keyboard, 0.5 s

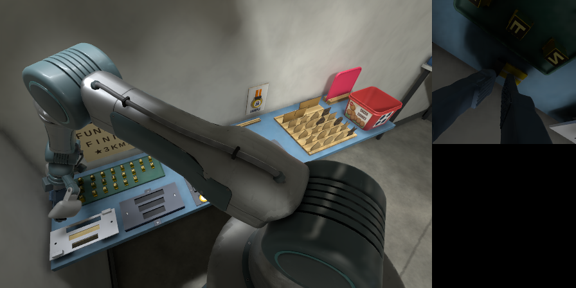R -535 713 389, -42 89 -18, 65 16 -74, 14. Base. Camera 733, 0 73 68, 100 0 0

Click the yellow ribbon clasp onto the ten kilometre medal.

> d15 s31
